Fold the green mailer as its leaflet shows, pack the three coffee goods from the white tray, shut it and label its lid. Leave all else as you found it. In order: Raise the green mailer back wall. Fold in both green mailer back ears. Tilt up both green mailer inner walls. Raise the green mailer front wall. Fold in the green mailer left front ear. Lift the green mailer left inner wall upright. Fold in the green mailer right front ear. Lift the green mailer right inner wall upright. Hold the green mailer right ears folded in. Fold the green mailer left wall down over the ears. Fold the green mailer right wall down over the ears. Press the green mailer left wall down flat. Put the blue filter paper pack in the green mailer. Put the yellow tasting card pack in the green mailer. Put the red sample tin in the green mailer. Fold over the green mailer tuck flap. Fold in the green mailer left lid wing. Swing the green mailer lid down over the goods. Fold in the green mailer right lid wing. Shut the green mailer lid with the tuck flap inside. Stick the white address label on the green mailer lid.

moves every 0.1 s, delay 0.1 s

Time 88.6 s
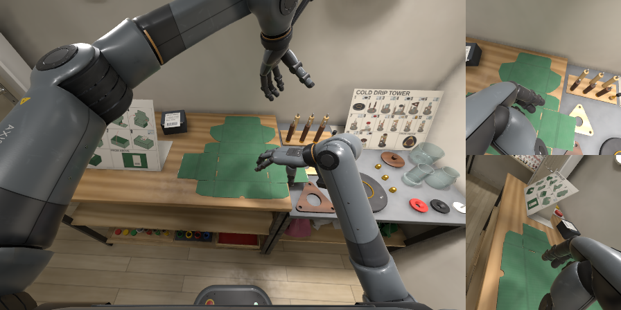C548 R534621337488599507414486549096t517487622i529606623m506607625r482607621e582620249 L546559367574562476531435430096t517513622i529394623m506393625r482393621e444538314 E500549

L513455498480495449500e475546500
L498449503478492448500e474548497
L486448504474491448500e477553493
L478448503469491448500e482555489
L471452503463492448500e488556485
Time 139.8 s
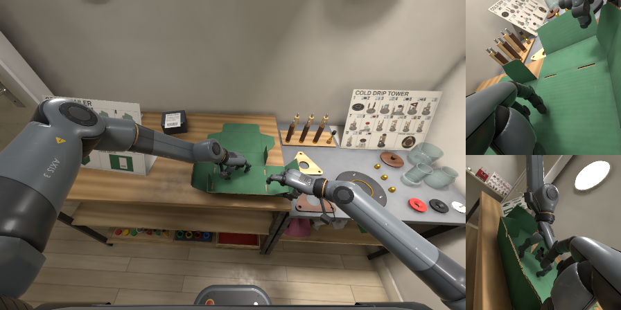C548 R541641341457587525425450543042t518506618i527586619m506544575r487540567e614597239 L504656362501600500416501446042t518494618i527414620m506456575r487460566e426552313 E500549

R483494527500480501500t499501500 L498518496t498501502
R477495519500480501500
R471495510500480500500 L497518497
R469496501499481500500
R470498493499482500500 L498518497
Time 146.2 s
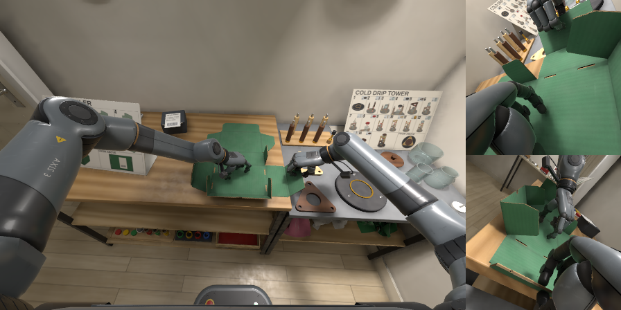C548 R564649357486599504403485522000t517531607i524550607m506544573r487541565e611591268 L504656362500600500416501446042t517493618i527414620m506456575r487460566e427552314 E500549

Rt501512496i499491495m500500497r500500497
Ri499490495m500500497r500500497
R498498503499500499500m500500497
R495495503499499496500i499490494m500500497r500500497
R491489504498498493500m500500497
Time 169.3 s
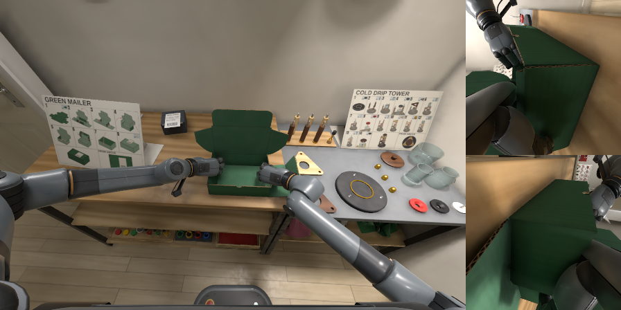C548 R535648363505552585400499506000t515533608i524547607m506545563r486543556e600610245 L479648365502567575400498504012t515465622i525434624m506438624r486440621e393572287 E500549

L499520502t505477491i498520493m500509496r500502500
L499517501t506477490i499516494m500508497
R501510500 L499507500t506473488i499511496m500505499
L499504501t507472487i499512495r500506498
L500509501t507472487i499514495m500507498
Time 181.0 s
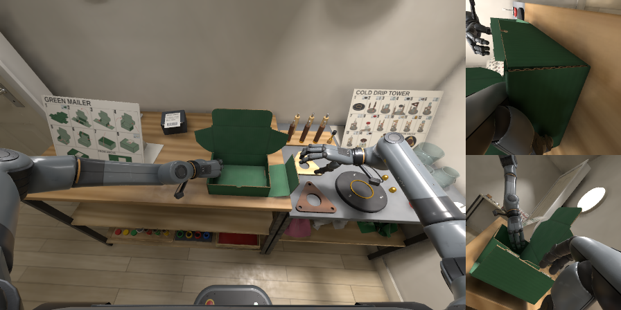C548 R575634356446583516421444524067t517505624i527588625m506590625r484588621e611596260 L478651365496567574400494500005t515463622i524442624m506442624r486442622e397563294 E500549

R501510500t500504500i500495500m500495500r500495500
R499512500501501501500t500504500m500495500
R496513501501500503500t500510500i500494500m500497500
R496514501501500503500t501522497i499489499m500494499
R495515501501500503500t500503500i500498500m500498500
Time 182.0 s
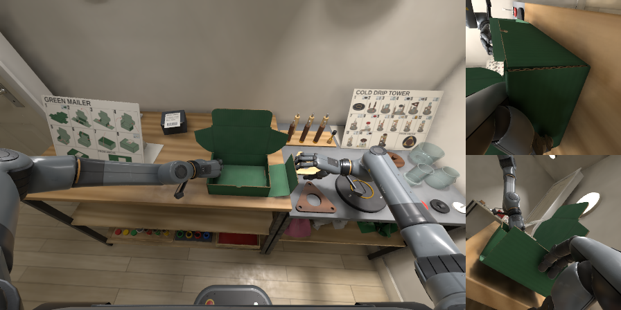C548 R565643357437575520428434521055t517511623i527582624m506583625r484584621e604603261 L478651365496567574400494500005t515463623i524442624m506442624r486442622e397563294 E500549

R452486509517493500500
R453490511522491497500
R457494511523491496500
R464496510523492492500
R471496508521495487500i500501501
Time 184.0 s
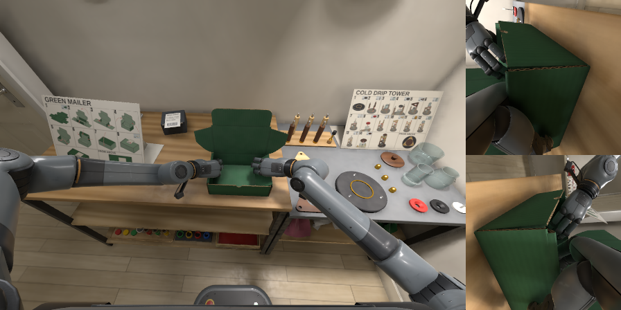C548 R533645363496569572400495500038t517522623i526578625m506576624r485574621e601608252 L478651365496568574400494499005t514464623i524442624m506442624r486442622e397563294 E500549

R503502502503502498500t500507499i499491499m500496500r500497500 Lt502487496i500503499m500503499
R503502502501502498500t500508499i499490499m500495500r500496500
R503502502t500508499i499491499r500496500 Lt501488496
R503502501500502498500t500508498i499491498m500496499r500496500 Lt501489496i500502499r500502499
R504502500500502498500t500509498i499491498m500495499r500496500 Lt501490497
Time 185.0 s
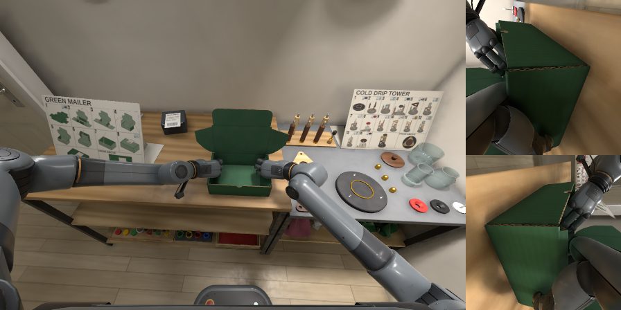C548 R535646363505567574400501506018t516534622i526571624m506566623r486565621e598611249 L479651365496568574400494499005t514463623i525442624m506441624r486442622e397563295 E500549

Rt502511497m500493498
Rt502512497i499483496m500492498
Rt503513496i499483495
Rt503514495m500492497 Lt501491497r500502500
Rt503515495i499483495
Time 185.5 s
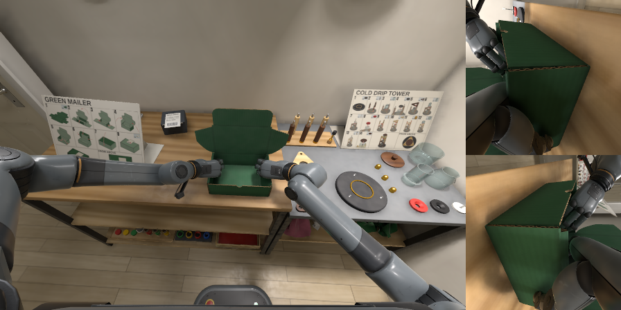C548 R535646363506567574400501507015t515535622i526569624m506565624r486563621e597612248 L479651365496568574400494499005t514463623i525441624m506441624r486441622e397563295 E500549

R503502501t503515494i499482494 Lt502492497i500503499
R503508501t503518494i499480494m500490496r500499500 Lm500503499
R503515501t504518493m500489496r500498500 Lt502491497r500503499
R502519501t505519493i499481494 Lt501489496i500504498m500504498
R502519500498500499500t505520493i499484495m500490497r500498500 Lt502486495i500505498
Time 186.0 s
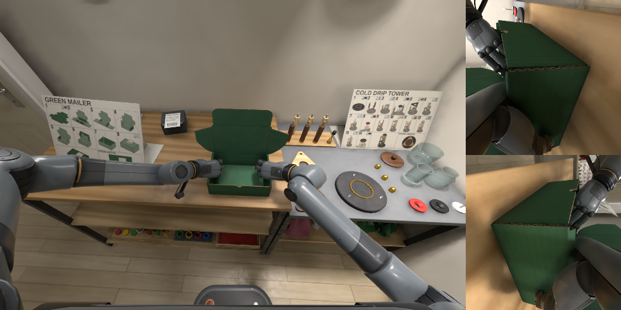C548 R536648363506566575400501508007t514537621i525561623m506561622r486562621e597612248 L478651366496567574400494499006t515464623i525441624m506441624r486442622e397563295 E500549

R501510500t506521491i499489496r500498500 Lm500505498
R501503500t506525489i499490497m500494499r500498500 Lt502483494i500507498r500504499
R501507500t507526488i499488496m500493498r500497500 Lt503482493i499508497m500506497
R500512500t506527487i499487495m500492497r500495498 Lt503481493
R500515500t507528486i499485494m500491497r500494498 Lt503482493
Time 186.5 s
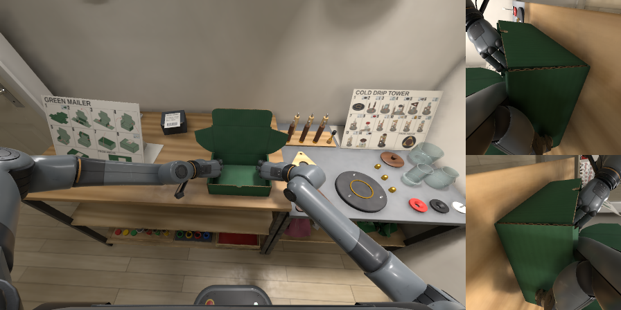C548 R536649363507566575400502508003t514539621i525558623m506559623r486560621e596612248 L478651366496567574400494499005t514463622i524442624m506442624r486442622e397563295 E500549

R500516500t507530485e496504498 Lm500505498
Rt507526488i499488495m500492498 Lt503483494i500507498
R501515501t507523490i499490496m500494498r500496499
R501517501t506519493i499492498m500495499
R501519501t506516494i500494498m500496498r500497499 Lt502485494i500506498
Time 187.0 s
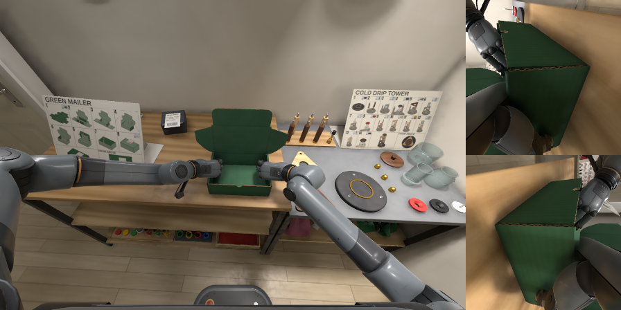C548 R536649364507566575400502508003t513538621i524557623m506558623r486559621e596613249 L478651366496567574400494499005t515463623i525442624m506442624r486442622e397563296 E500549

R502521500t505514496i500495499m500497499 Lt502486495m500505498
R502521500t505512497i500497499 Lt502487495i500505498m500504498
Rt505510497i500498499m500498500r500498499 Lt502488496
Rt505509497i500499499 Li500504498
Rt504508498m500499500 Lt502487495i500505498
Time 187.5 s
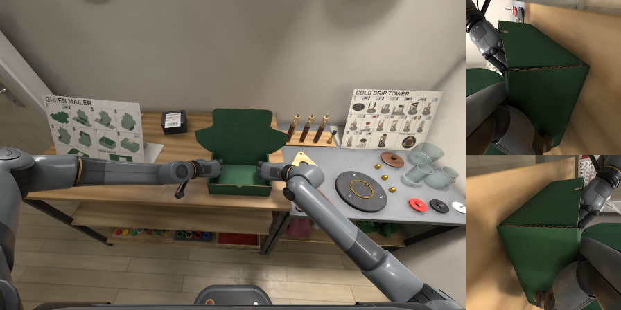C548 R536650363508568573400502508005t514536622i525558623m506558624r486559621e596613249 L479651366496567574400494499005t515463623i525442624m506441624r486442622e398563296 E500549

Ri500499500r500499500 Lt502485495i500506498
Rt504512496i500498499m500498499 Lt502484494i500507498m500505498
Rt504513496i500497499 Lt503482493i499508498m500506498r500505498
Rm500497499r500498499
R502518501 Lt502483494
R502520501t504513496i500496499 Lt502485495i500506498m500505498r500504499
Lt502487495i500505498m500504498
R503521501r500499500 L501503501t502488496i500504498r500503499
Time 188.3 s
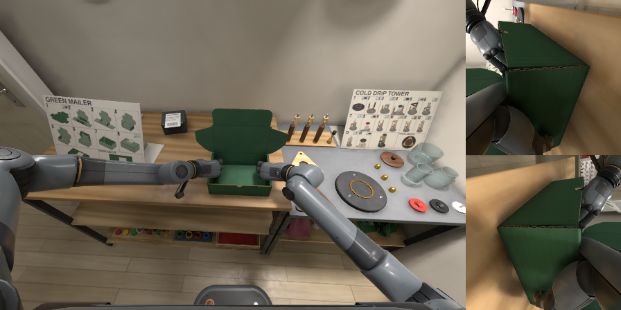C548 R536650364508569572400502508005t514536623i524557623m506558624r486559621e596613250 L479651366496567574400494499005t515463623i525442624m506442624r486442622e398563296 E500549

Rt504512496i500497499 Lt501490497i500503499m500503499
Rt504511497i500498500
R503520501 Lt502488496i500504499r500504499
Rt504510497
Rt504509498i500499500m500498500 Lt501490497
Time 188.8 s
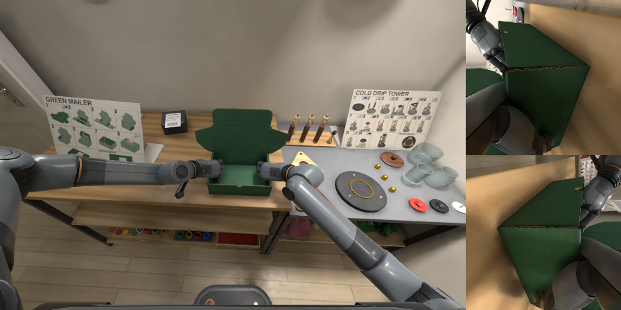C548 R536650364508569572400502509005t514536623i524557623m506558624r486559621e596613250 L479651366496567574400494499005t515463623i525441624m506441625r486442622e398563296 E500549

Rt503508498m500499500 Li500503499
Rt503506499i500501500 Lt501491497
Rt503504499i500502500m500500499
R503519501t503502500m500501500 Lt501492497i500502499
R503519501i500502500 Lt501491497
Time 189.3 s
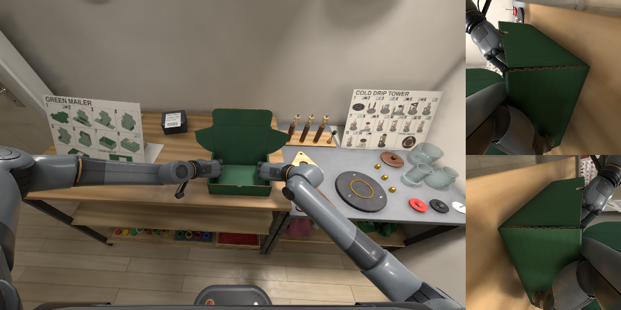C548 R536651364508569572400502509007t515535623i525559623m506559624r486559621e596613250 L479651366496567574400494499006t515464623i525442624m506442625r487442622e398563296 E500549

Rt502505499i500500501m500499500 Li500503499
Rt501508498i500498500m500498500 Lt502487496i500505499
Lt502485495i500506498m500504498r500504498
Rt501507498
Rt501505499i500501500 Lt502487495
Rt501503499 Li500505499r500503499
Rt501502500i500502501
R504520501m500499500 Lt502485495
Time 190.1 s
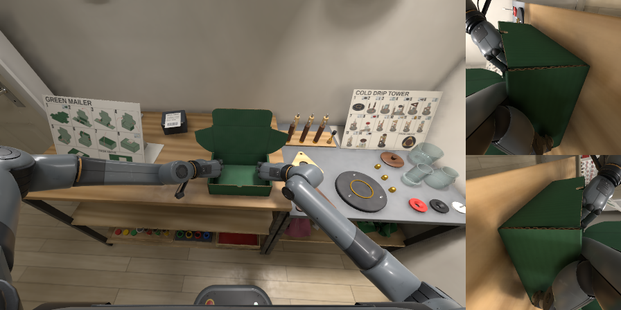C548 R535651363508570571400502509009t516534624i525560624m506558624r486558621e596613250 L479651366496567574400494499005t515463623i524442625m506442624r486442622e398562296 E500549

Lt501486495i500505498
R504520501t501502499m500501500 Lt501487496
Lt501488496i500504498
Ri500501500
Lt502487496i500505499
Rt501502500 Lt502485495i500506498
Rt501503500i500499500m500499500 Lr500504498
R504518501t501505499 Lt502487495i500505498
R505514501 Lt501488496
R504510501505499499500t501507498i500498499m500499500 Lm500504499r500503499
R503506501505501498500t502511497i500496498m500497499 Lt502486496
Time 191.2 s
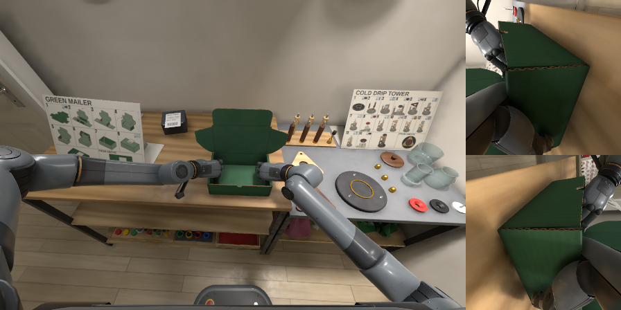C548 R536651363509570571400503509008t516534624i525560625m506558624r486558621e595613250 L479651366496567574400494499005t515463623i525442624m506442624r486442622e398562296 E500549

R502503501505502497500t502515495i500494497m500496498r500498499
R502503501504501498500i500494498m500495498
Rt502514495m500494497 Lt501488496i500504499
Rt502516494i499493498m500493497r500497499 Lt501491497i500503500m500503499
R501503501t502515494 Lt501493498i500502500r500502499
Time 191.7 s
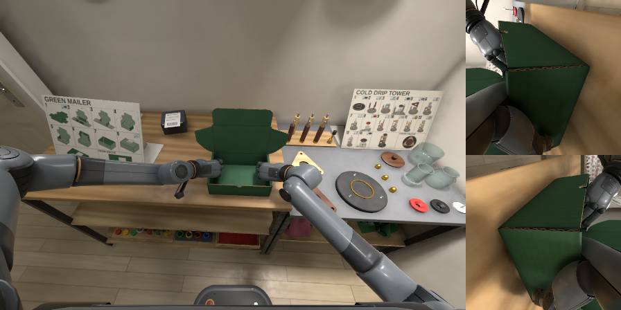C548 R536651363512569572401506511005t517537623i525558624m506559625r486559621e593614248 L479651365496567574400494499005t514464623i525442625m506442625r486442622e397562295 E500549

Rt501510497i500495499m500496499r500498499 Lt501495498i500501499m500502499
R501501501503499501500t500502500i500499500m500499500r500499500 L500502500501501499500t500498500m500501500r500501500
R501500501t500499500i500501500m500501500r500501500 L499502500t500499500i500500499m500499500r500499500
R502499501503499501500t500499500i500502500m500502500r500502500 L499501500501502498500t500501500i500499500
R502499501503498502500t500501499i500499499m500499499r500499500 L499501499t500500499
R501498501502498502500t500501500i500499500m500499500r500499500 L498500498501502498500t500500499i500498501m500499500r500499500
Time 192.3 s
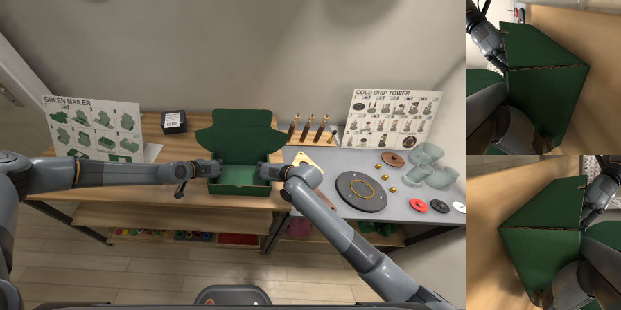C548 R536650362511568573401505510009t517535623i525560624m506561625r486561621e595614247 L478650365498567574400496501008t515465623i525440624m506440625r486441622e395565292 E500549

R501494500501498502500t500497500i500503500m500503500r500503500 L498496498500502498500t500503500i500496500m500496500r500496500
R502483498498497502500t500488500i501511500m500510499r499506499 L498485496497502499500t501511500i501491500m500490499r499490499
R502471495494497502500t500495500i501506500m500505499 L500472494494502499500t501505501i500496500m500495499r499493499
R501461494488498503500t500492500i501508500m500507499r499508499e514485518 L501462493488502498500t501508500i501493500m500493499r499492499
R501459493482499504500m500502500r500505500e511484524 L499459493482501498500t501503500i500496500m500498500r500497500
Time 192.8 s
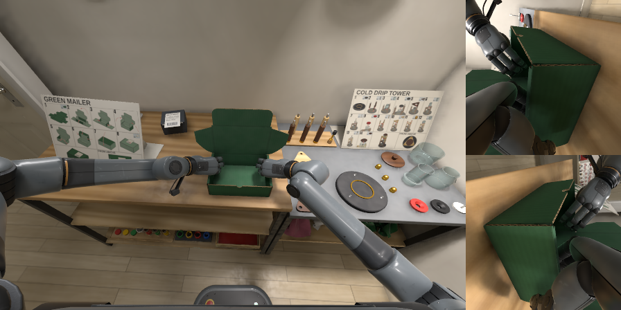C548 R536641361506572569400502507023t517528623i525568624m506567624r486566620e601609251 L478642363501572569400498503023t515472623i525433625m506433624r486432621e392557290 E500549

R504462492479503505500t500491500i501509500m500507500r499508501e509485524 L495462492479496498500t501509500i501491500m500493500r499493500
R508470489479508506500t500496500i500504500m500503500r500503501 L490470490478491497500t501504500i500497500m500498500r500498500
R514480484481515507500t500492500i501507500m500507500r499507500 L484479486481485495500t501508500i501493500m500493500r499494500
R518486480484521507500t500496500i500503500m500503500r500503500 L480486482483480494500t500503500i500497500m500497500r500498500
R520489478485523507500t500491500i501508500m500508500r499508500 L478490481484477493500t500508500i501492500m500492500r499493500
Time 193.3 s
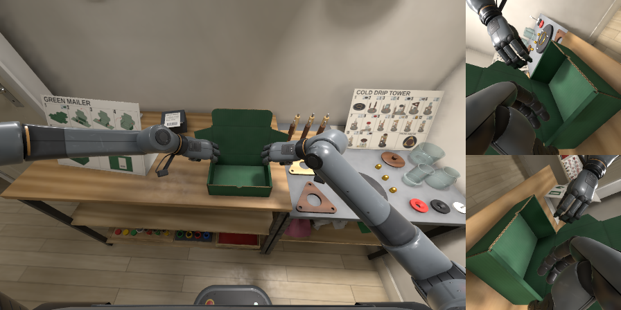C549 R541626353505592539403495524040t517519623i526577624m506575624r485575621e604604254 L472627356499592539401504486040t517481623i526424625m506425624r485425621e390538286 E500549

R520490479485522507500t500496500i500503500m500503500r500503500 L478490482485477494500t500503500i500497500m500497500r500497500
R520491480485522507500t500492500i501508500m500507500r499507500 L478491482485477494500t500508500i501493500m500493500r499492500
R521492480486523507500t500497500i500503500m500503500r500502500 L478491482485478494500t500503500i500498500m500498500r500497500
R521491480486523507500t500492500i501508500m500508500r499507500e499504482 L477491482485478494500t500508500i501493500m500493500r499493500e493483479
R518492482487520506500t500489500i501510500m500511500r499511500 L480492484486480495500t500511500i501489500m500489500r499489500e494487481
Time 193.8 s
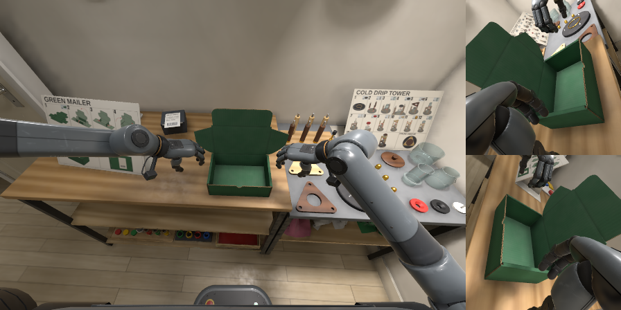C549 R552621341502599511423494564056t517511623i527585624m506583624r484582621e605606244 L460622345500599512417506445054t517488623i527417625m506418624r484418621e386525276 E500549

R510496490493511504500i501508500r499510500 L489496491492489497500i501491500
R503499497498503501500i500503500 L497499498
R500501501 L500501501
hold
L503501502502503501500t500497500i500504500m500503500r500503500
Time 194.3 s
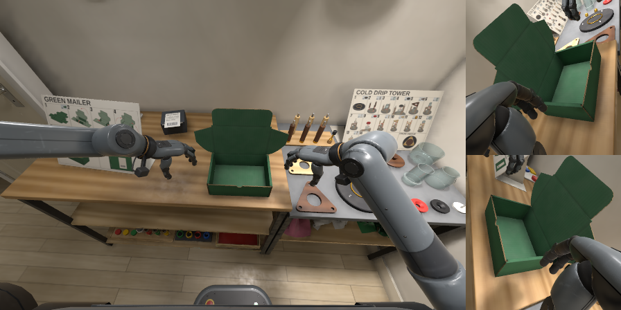C549 R556619337498600502433497574076t517500623i528593624m506593624r483593621e605606242 L456620341502600502426503433075t516499623i528407625m506407624r483407621e385524273 E500549

L511504508507511503500t501492500m500502500r500504500
L519508515512518505500t500499500i500501500m500501500r500501500
L522510519515521506500t500495500i500504500m500505500r500504500
L523510519515522506500t500495500i500505500r500505500
L522509517515522506500t500495500m500505500
